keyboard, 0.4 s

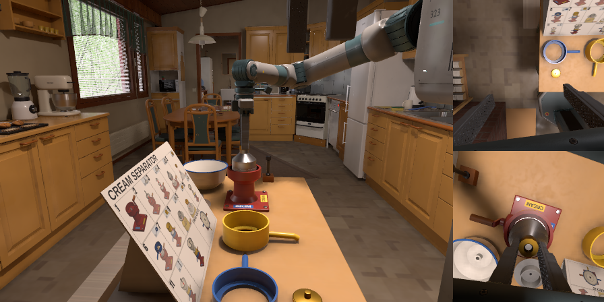R 62 233 1034, 0 100 0, 6 0 -100, 34. L 99 -45 354, 0 100 0, -6 0 100, 128. Base. Camera 449, 0 24 97, 100 1 0

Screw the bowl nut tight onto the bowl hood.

R> e7 x34
